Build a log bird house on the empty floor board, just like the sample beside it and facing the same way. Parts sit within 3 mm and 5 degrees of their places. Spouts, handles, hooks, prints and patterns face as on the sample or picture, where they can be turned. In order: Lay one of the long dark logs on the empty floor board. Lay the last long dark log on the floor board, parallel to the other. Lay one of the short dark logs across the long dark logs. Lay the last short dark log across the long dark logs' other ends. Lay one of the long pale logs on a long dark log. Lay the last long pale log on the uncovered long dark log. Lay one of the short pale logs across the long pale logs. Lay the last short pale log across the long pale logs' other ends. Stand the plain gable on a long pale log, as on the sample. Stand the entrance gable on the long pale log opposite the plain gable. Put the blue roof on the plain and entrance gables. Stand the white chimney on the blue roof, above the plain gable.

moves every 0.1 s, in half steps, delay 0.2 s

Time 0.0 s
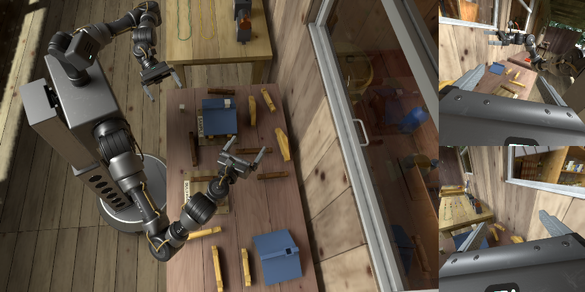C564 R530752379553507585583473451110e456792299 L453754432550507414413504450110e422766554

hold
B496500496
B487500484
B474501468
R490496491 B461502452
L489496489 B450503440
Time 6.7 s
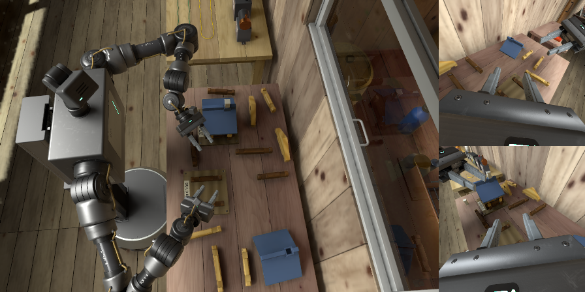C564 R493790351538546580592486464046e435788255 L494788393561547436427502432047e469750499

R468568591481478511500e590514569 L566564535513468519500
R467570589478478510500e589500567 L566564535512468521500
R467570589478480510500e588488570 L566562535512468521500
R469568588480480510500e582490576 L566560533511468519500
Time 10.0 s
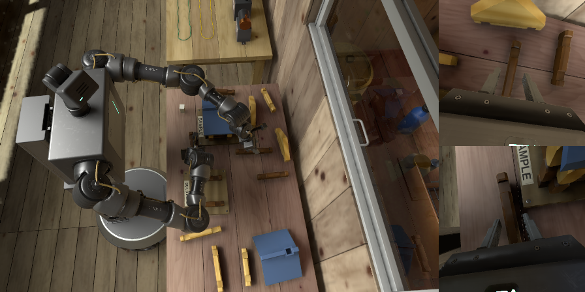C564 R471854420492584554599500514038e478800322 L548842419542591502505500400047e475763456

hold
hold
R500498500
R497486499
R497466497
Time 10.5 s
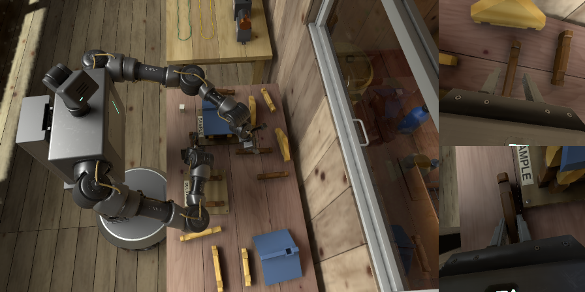C564 R471854420492584554599500514022e478800322 L548842419542591502505500400047e475763456

R490438485
R482420470e530440478
R482426441e527428447
R487444413500502500500e510438419
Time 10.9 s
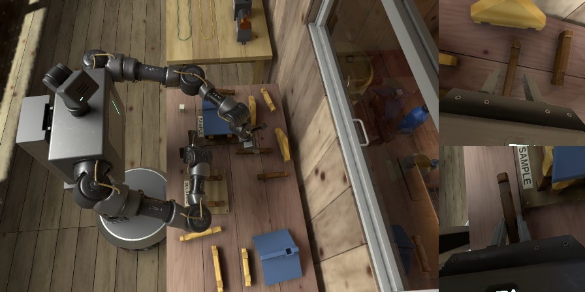C564 R469843417492584554599500514022e481793320 L548842419542591502505500400047e475763456

R501464395
R516480387500504500500
R533494389
R546502393498504501500
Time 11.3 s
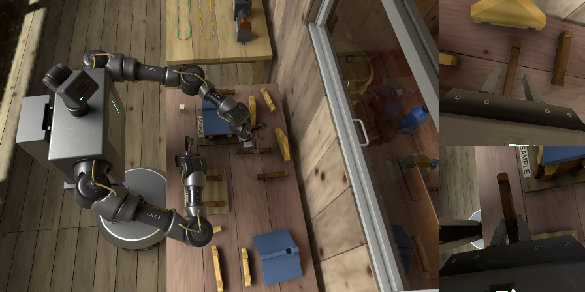C564 R469834398494584554599499512022e480784301 L548842419542591502505500400047e475763456

R558506404501504502500
R566508409500504500500
R576512418500504500500
R585516430
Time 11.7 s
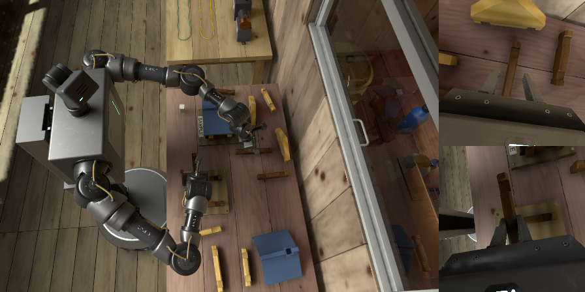C564 R480835377495584555600500510022e471780281 L548842419542591502505500400047e475763456

R585522453500504500500
R578526473
R552526491
R528522500
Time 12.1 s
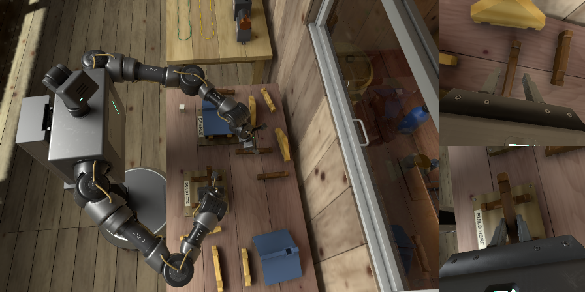C564 R497840366495584555600501508022e468779277 L548842419542591502505500400047e475763456

R510514503
hold
hold
hold
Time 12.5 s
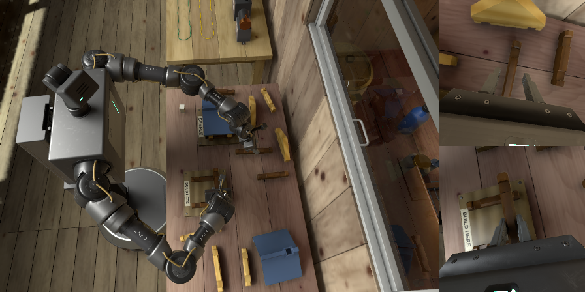C564 R501843366496584555600500507022e469780278 L548842419542591502505500400047e475763456

hold
R498510501 L507516502
R498522501 L515532501
R498530501 L520550501
R500528500 L522552500
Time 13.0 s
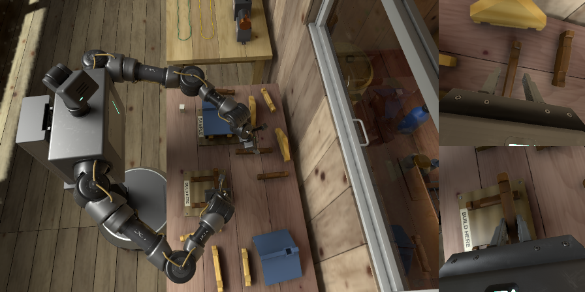C564 R500845367496584555600500507022e469781279 L550846419542591502505500400047e474765453

R500524500499502498500 L515544501
R500516500 L509526501
R497508499 L504510500
R498504501
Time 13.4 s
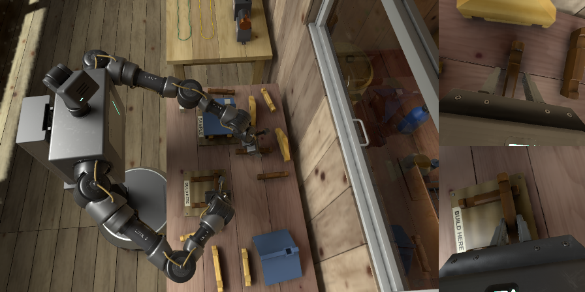C564 R501850366497584554600499507022e468784279 L553854419542591502505500400047e471771442

R500502500
hold
hold
R500500500500500500525 L500500500500500500460
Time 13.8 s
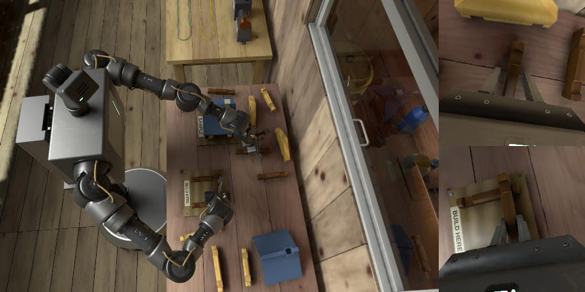C564 R500851366497584554600499507022e468784279 L553855419542591502505500400047e471772441

L501500502500500500460
L500500500500500500460
L500498500500500500460
L500498500500500500472
hold
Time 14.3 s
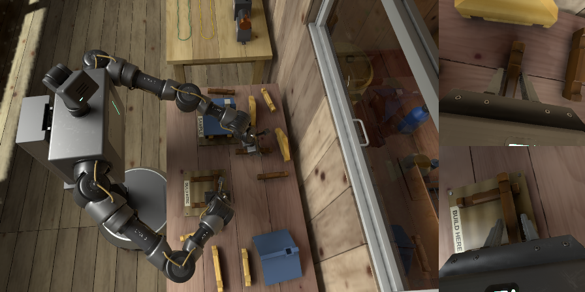C564 R500851366497584554600499507047e468784279 L553855419542591502505500400022e471772440

R500492500 L498492501
R499480498 L498478501
R505458490500504500500 L492456495500504500500
R511436477500512500500 L477432483500512500500
